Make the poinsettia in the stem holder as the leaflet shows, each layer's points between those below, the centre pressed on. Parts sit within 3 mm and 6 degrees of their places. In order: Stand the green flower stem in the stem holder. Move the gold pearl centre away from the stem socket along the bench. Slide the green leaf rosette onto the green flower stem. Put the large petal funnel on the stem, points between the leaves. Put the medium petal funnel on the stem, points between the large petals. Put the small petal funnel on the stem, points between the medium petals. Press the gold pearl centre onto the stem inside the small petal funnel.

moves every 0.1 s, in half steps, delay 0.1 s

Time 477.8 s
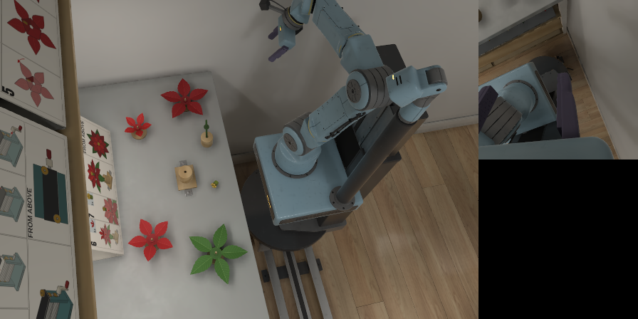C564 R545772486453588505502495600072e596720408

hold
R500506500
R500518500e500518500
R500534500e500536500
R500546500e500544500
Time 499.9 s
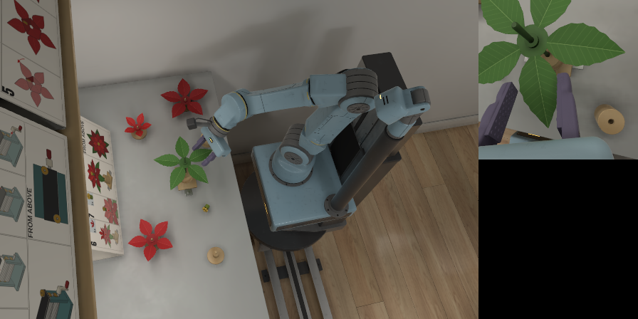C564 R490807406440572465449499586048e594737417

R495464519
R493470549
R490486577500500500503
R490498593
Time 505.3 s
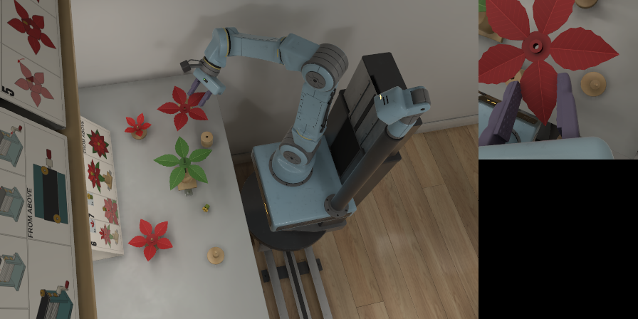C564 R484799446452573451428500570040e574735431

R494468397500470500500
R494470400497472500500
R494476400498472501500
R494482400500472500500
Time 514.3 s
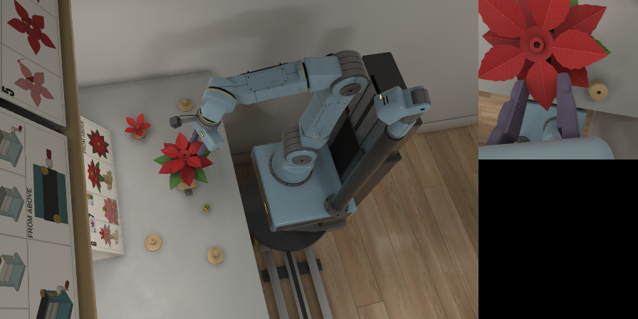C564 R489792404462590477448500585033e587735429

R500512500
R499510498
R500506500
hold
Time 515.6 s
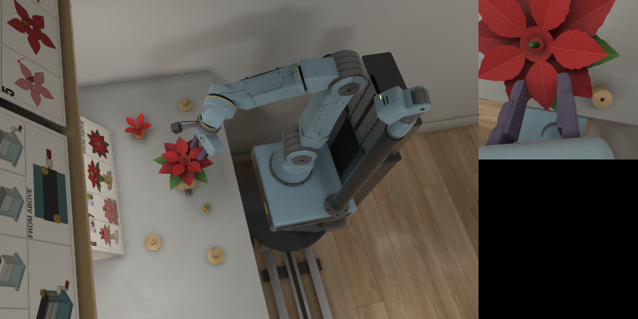C564 R489800404462590477448500585039e586735428

R500500500
hold
hold
hold
R497480505
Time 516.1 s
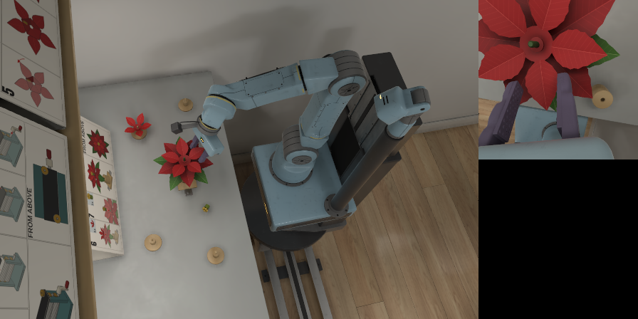C564 R489800404462590477448500585041e586735428

R490460513500504503500
R468458531498512507500
R446470548496520511488
R429492562496524514500
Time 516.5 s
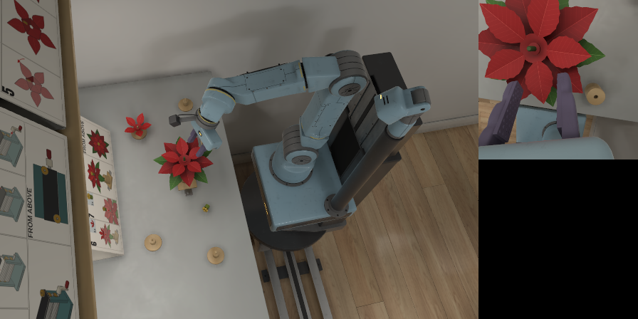C564 R484792409458588479453499588041e584735428

R425510566496524514500
R422522566496524514500
R423530564497526515500
R428534563497526515500
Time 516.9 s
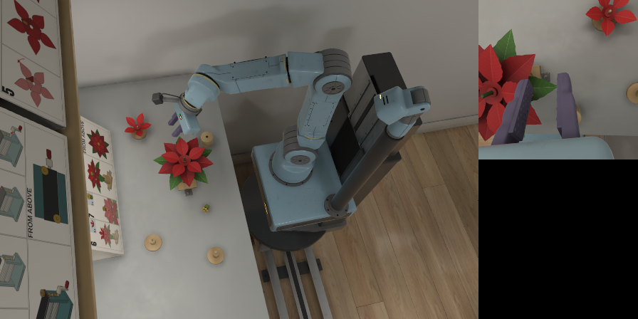C564 R468795423446583485470498595029e573735430

R429540562497524515500
R432544560497524515500
R437548553496524514500
R455548539496520511500
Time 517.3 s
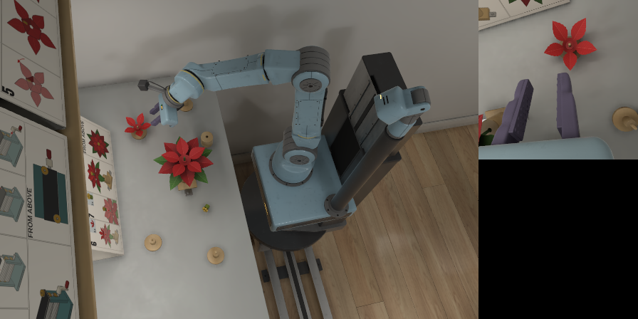C564 R452803436435576494489499599029e559736432

R475542523499514508500
R490526510
R497508503500502503500
hold
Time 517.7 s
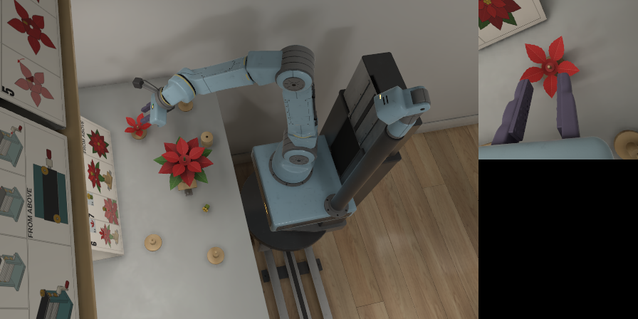C564 R447811441431573498497500600029e554737433

R502500499500500500500
hold
R500504497
R501522494
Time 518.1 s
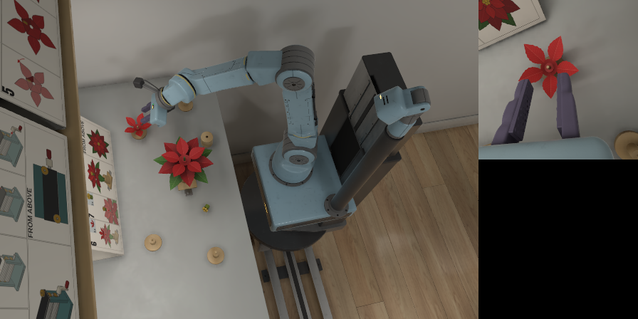C564 R448811441431573498497500600029e554737433

R502540493
R502542493
R503536495
R503532497
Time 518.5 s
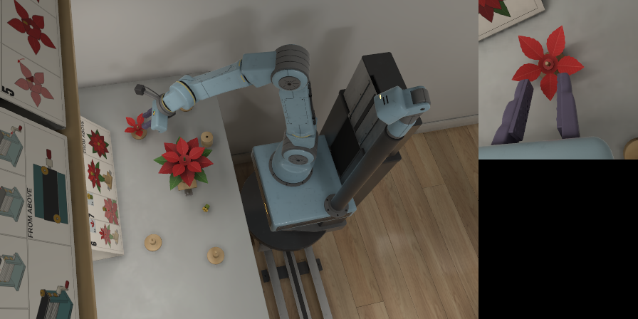C564 R448819439431573498497500600029e551738434

R500528500
R500518497
R501506494
hold
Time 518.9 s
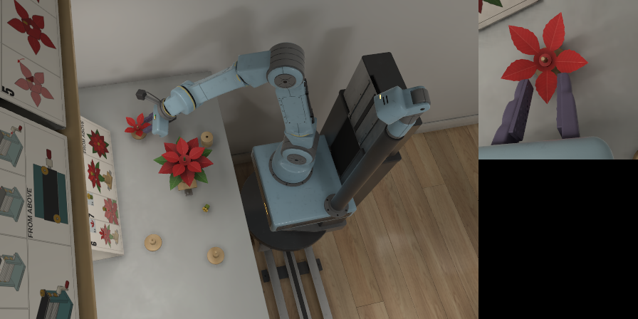C564 R448823439431573498497500600029e549739435

hold
hold
R500500500500500500486
hold
hold
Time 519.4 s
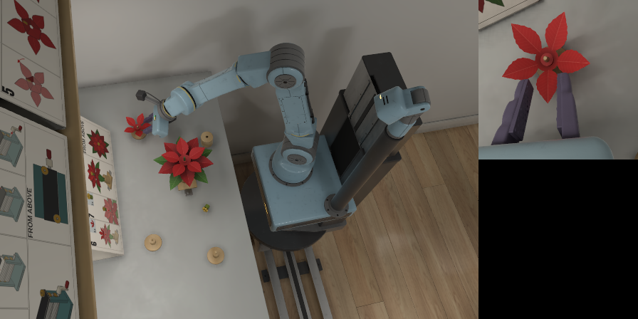C564 R448823438431573498497500600023e549739435

hold
hold
hold
R500500500500500500490
hold
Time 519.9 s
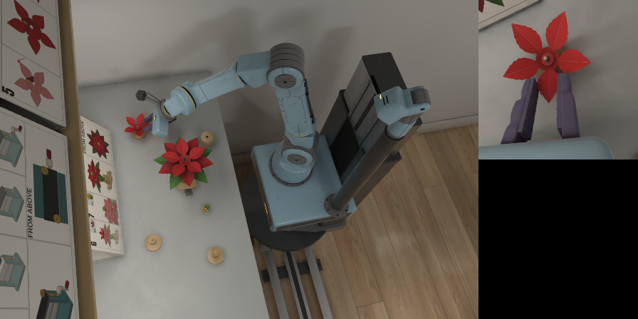C564 R448823438431573498497500600022e549739435

hold
hold
hold
R500474500
R500448500500498500500
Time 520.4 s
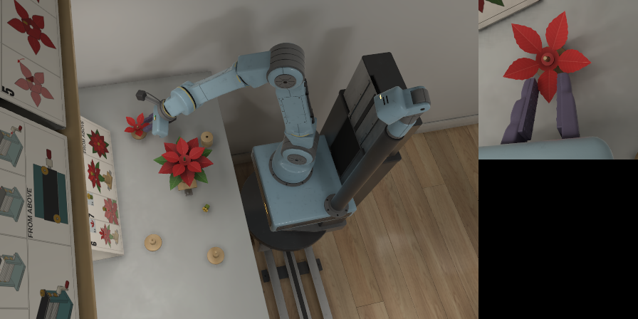C564 R448823438431573498497500600022e550738434

R505440493502488499500
R510448487502474499500
R518450478500466500500
R524454473498466501500
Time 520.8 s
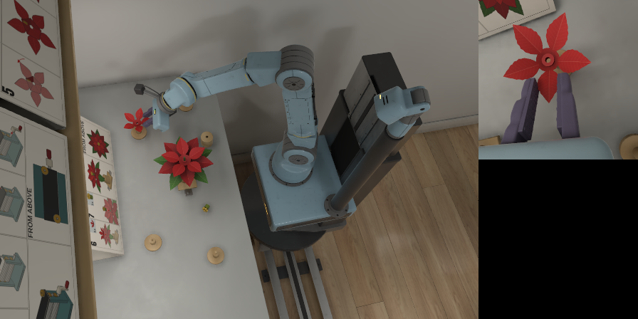C564 R450810436432573490484499599022e557737433

R529458466500466500500
R532462464500464500500
R535466461499464498500
R535470461499466498500
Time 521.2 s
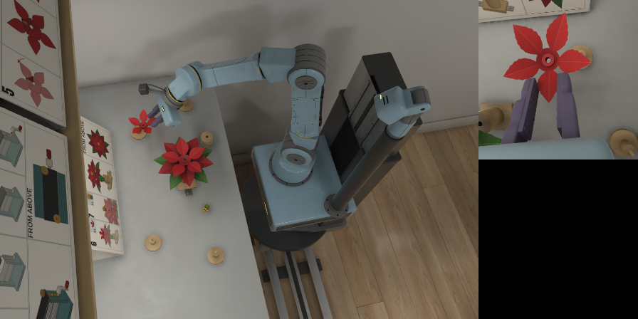C564 R456801429437573473459499591022e564735432

R537472460500466500500
R539472459500464500500
R541474459499464498500
R541476459499464498500
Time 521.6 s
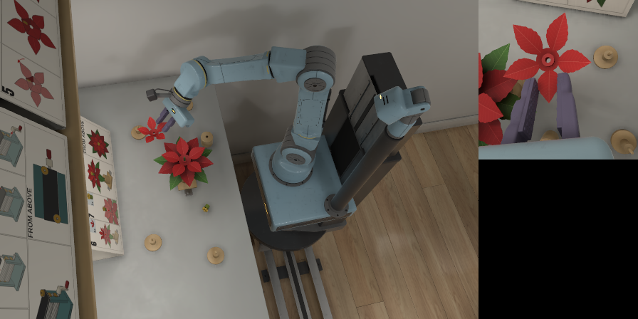C564 R465795420447573457436499577022e570735430

R540478460500466500500
R540480457500466500500
R543482458499466498500
R543486458500466497500
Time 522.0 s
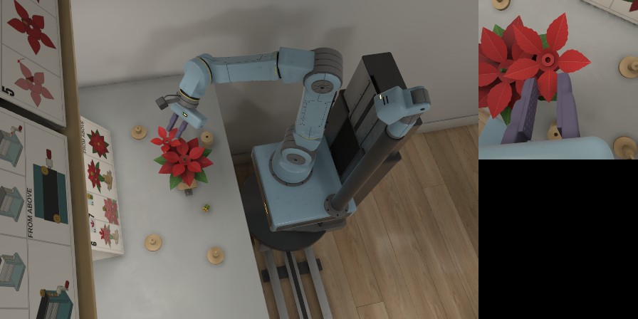C564 R474790411459573445419499558022e573735429

R540492460502466499500
R538498464500470500500
R524500478499482498500
hold
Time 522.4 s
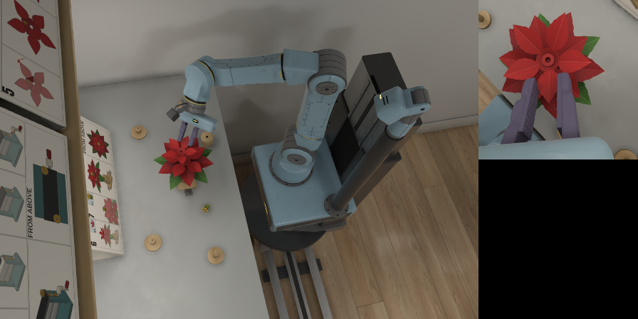C564 R482789403473573437408499538022e575734428

hold
hold
R501510502495500504500
R501520504494502505500
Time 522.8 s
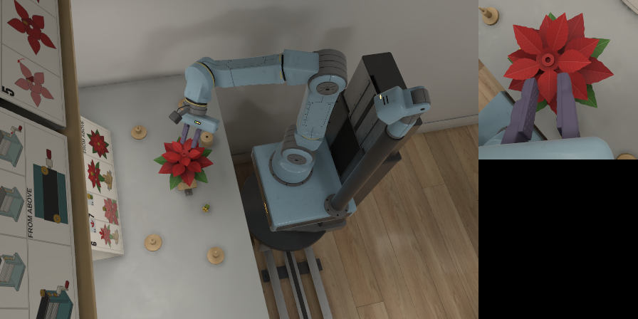C564 R483789402474573437407499537022e575734429

R501520504495502504500
R500514500
R500512500
R500510500
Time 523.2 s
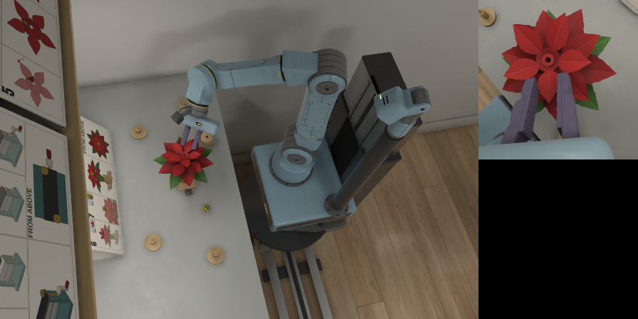C564 R483793403472570435407498538022e574734429

R500506500
hold
hold
R500512500
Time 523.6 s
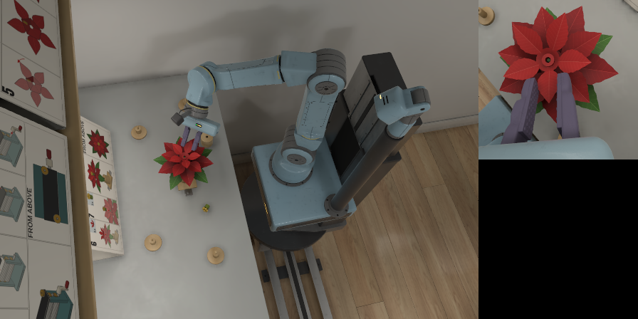C564 R483794403472570435407498538022e574734429

R500522500
R500518500
R500508500499500498510
R500504500499500498507
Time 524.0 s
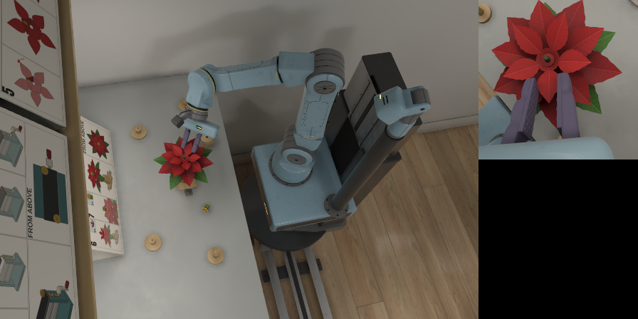C564 R483797403472570435407499538022e573735429

hold
hold
hold
hold
R496480498504500499500
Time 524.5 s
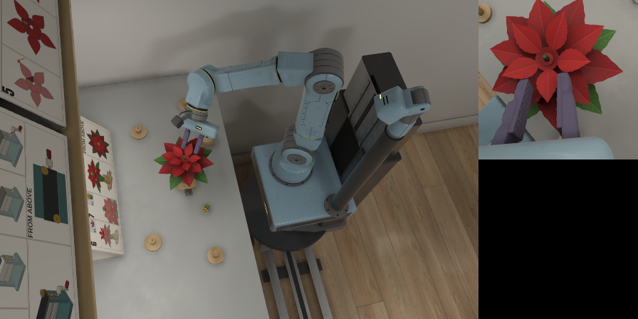C564 R483797403473570434407499538029e573735429

R495462494510500497511
R500464474519500492500
R505478455528502487500
R510488446531504485500
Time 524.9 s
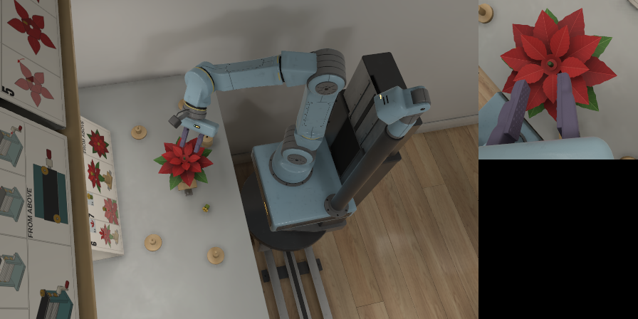C564 R482791399476578442407499538040e574735428

R513494443533504484500
R513500443531502485500
R513502443531502485500
R514504445531502485500
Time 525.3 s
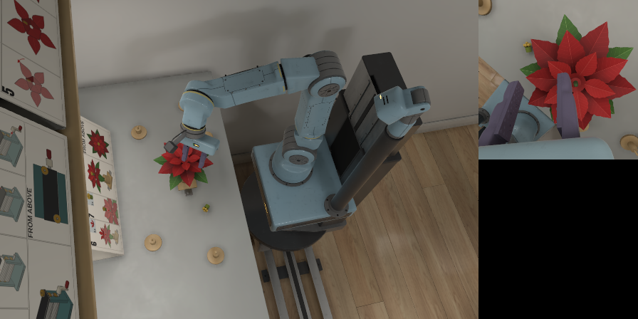C564 R485790387485592463408501540040e569735427

R514508445533502486500
R514518447533504486500
R514528450531504485500
R512538457533502484500
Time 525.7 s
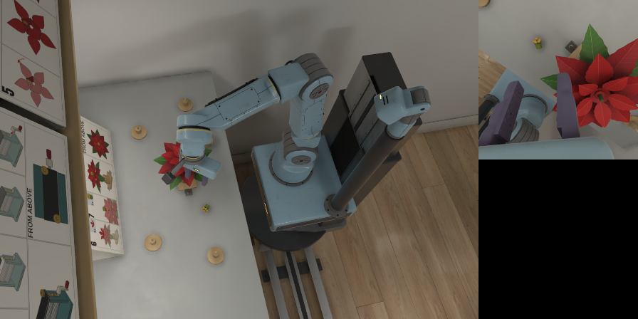C564 R488793375495599487410501543040e557737424

R510544464531502485500
R510552471531502485500
R508556478531502485500
R506556485531502485500
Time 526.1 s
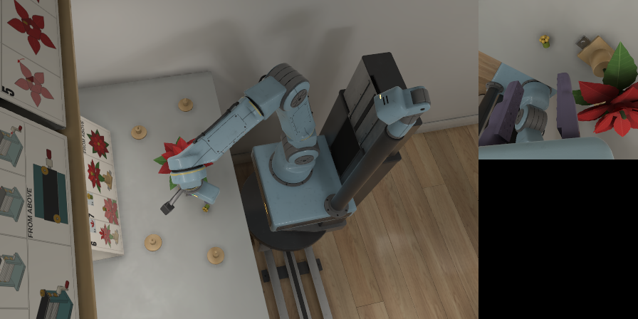C564 R490803368507599511410501544040e543741416

R505560491531502485500e437534463
R506560495533502484500
R504560499531502485500
R504558499530502486500
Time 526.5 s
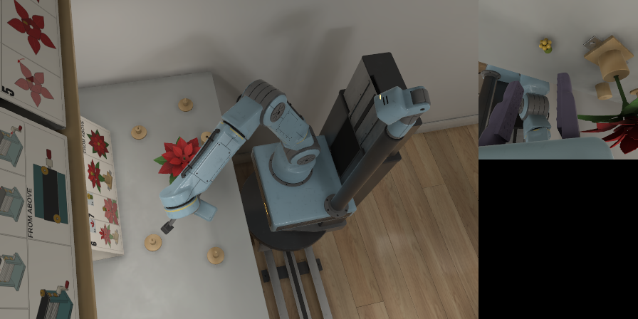C564 R491816366519592535411501546040e530749408

R503552503528502487500
R501532502519502492500
hold
hold
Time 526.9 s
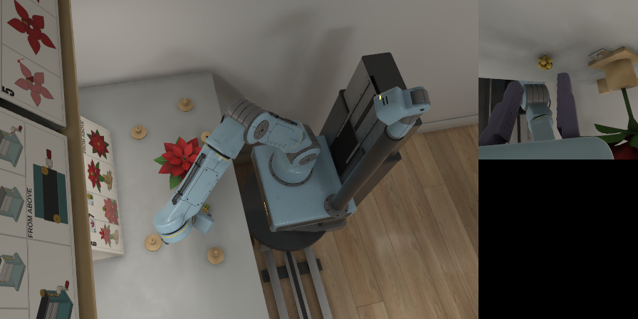C564 R492825366526583549412499548040e524754402

hold
R505516506499502498490
R510528512
R510530512500502500500
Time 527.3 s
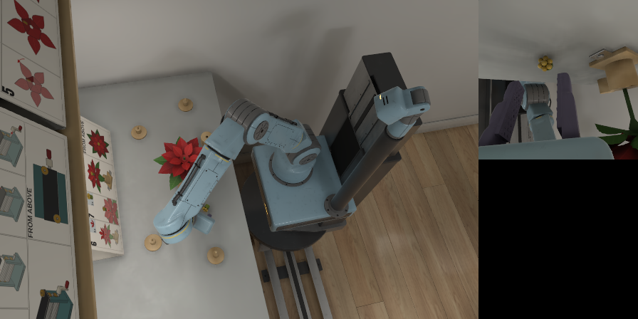C564 R493827367527583549413500549032e524754402

R510524512
R507522512
R506518511
R507510505
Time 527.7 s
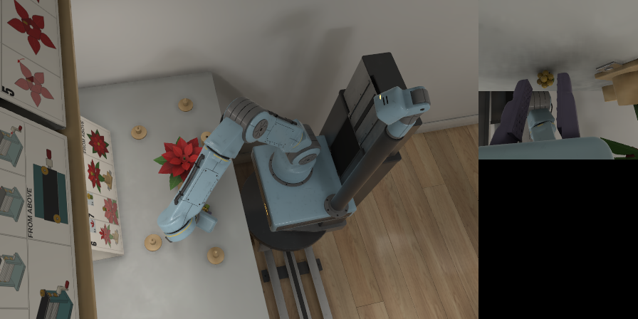C564 R495833369527583549413500549030e524754403

R507504499
R505500496
hold
hold
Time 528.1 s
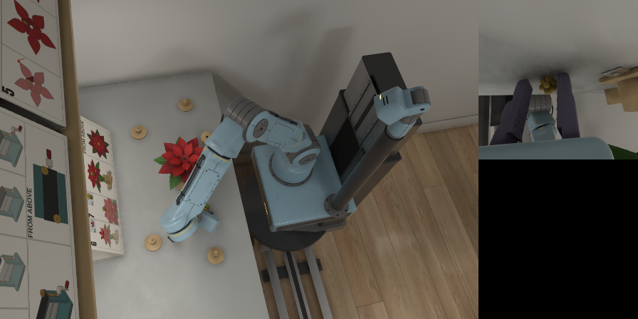C564 R496833369527583548413500549030e524754403

R500500500500500500470
hold
R503500500
hold
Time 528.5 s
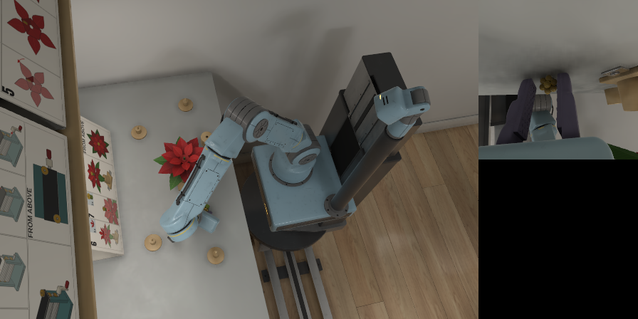C564 R496833369527583548413500549019e524754403

hold
hold
hold
hold
R499478496495502504500e507490512
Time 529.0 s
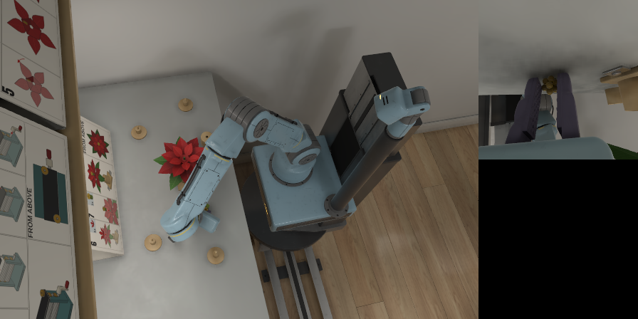C564 R496833369527583548413500549019e524754403

R501456492489504509500e523478522
R501446489483506517500
R502444486478508520500
R500442490475508523500
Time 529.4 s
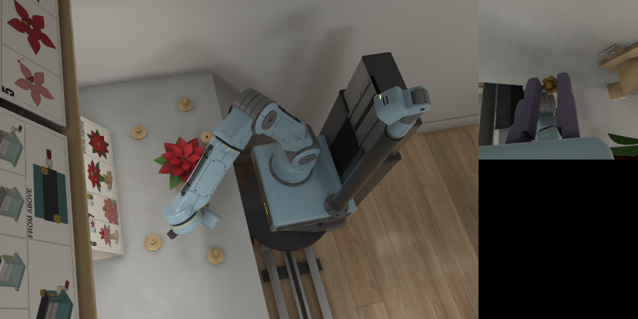C564 R496823367519591537415496553019e532748408

R498440494472508523500
R494442499472510523500
R492442506473510524500
R490446513475508523500
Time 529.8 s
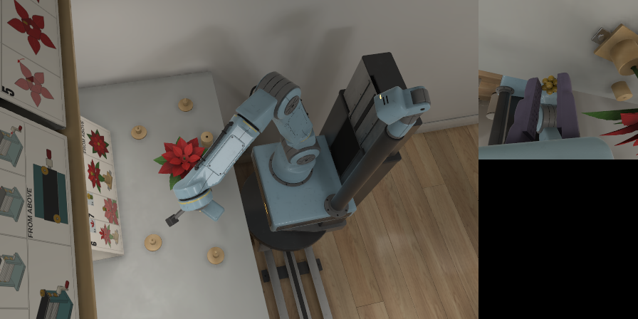C564 R495810367504598517420493560019e546740416

R488446520475508523500
R484450528473510524500
R484452531473510524500
R482454535473508524500
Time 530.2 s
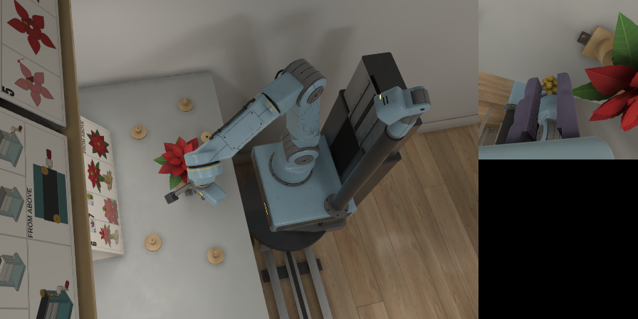C564 R492799373486599497426492567019e562736423

R480458536475508523500
R478462543474510521500
R478464543474508521500
R478468546473508524500
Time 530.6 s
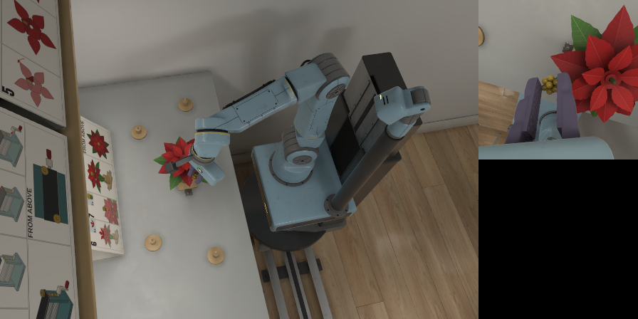C564 R488790381470593480432494573019e576735426

R478472549473510524500
R476482550475510523500
R476494550475508523500
R480510545475508523500
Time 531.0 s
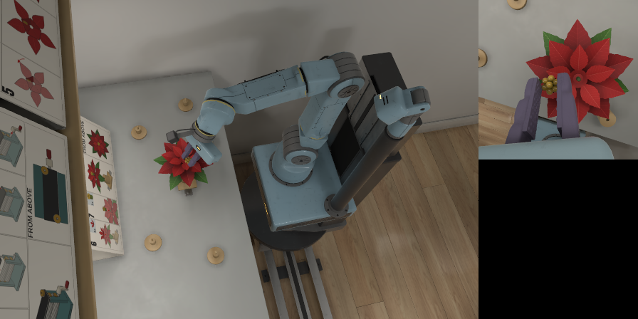C564 R483786392452580465438497578019e586735427

R483520537479508519500
R491516520489504512500
R498506507495502504500
hold
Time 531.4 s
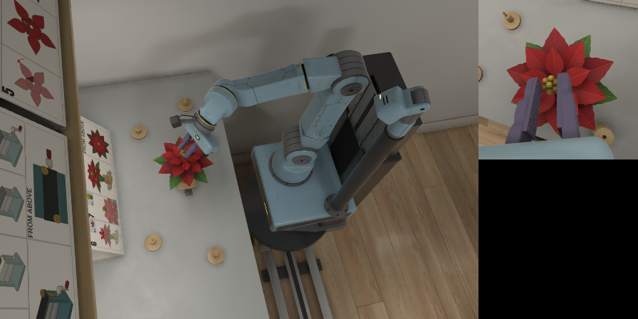C564 R480789397443571459441499581019e588735429

hold
R500510500
R499518498
R499518498
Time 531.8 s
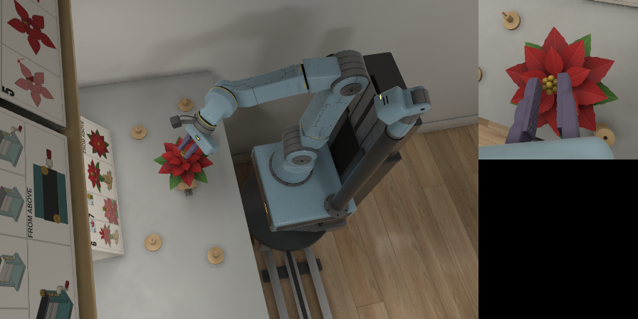C564 R480791397443572459441499581019e587735429

R502514499
R502512499
R500512500
hold
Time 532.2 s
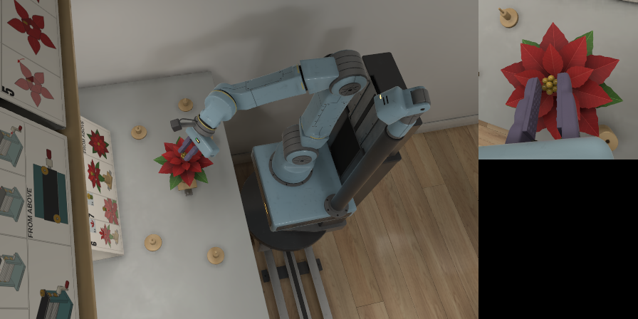C564 R480794397443572459441499581019e586735429

hold
R500500500
hold
hold
R500506500
